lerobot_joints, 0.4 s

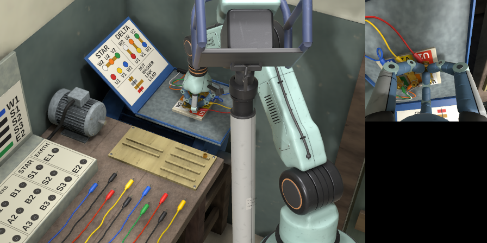R joints -7 30 88 -2 50 -80, 529 64 29, 1 0 -100, 4 100 0, 8, tips 0 -12 132, 10 6 133, -11 6 133. Torso joints 166. Base. Camera -847 686 1344, 68 -28 -67, -37 -93 2
{"j1.pos": -6.7, "j2.pos": 30.2, "j3.pos": 87.8, "j4.pos": -1.8, "j5.pos": 50.3, "j6.pos": -79.9, "grip.pos": 5, "thumb_x.pos": 0.0, "thumb_y.pos": -11.9, "thumb_z.pos": 132.2, "index_x.pos": 9.6, "index_y.pos": 5.9, "index_z.pos": 132.5, "middle_x.pos": -10.6, "middle_y.pos": 6.2, "middle_z.pos": 133.0, "t1.pos": 165.8, "forward.pos": 0.0, "left.pos": 0.0, "turn_left.pos": 0.0}

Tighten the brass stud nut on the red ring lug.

{"j1.pos": -6.5, "j2.pos": 30.4, "j3.pos": 87.7, "j4.pos": -1.2, "j5.pos": 50.4, "j6.pos": -32.1, "grip.pos": 0, "thumb_x.pos": 0.0, "thumb_y.pos": -7.4, "thumb_z.pos": 129.7, "index_x.pos": 3.6, "index_y.pos": 1.9, "index_z.pos": 127.6, "middle_x.pos": -3.1, "middle_y.pos": 1.4, "middle_z.pos": 127.5, "t1.pos": 165.8, "forward.pos": 0.0, "left.pos": 0.0, "turn_left.pos": 0.0}
